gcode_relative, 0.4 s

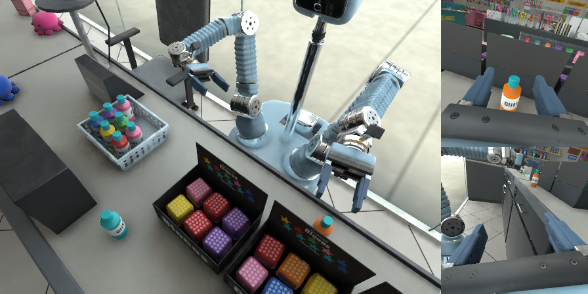R 308 -170 957, 17 98 -7, 93 -13 36, 94. L 474 336 1051, 96 26 -7, 26 -97 0, 64. Camera 833 324 1561, -46 -41 -79, -67 75 0

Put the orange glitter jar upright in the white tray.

T1 G91 G1 X0.3 Y0.0 Z-0.1
T2 G91 G1 X32.8 Y5.1 Z-15.2 A0.0 B0.0 C0.0 S58.0
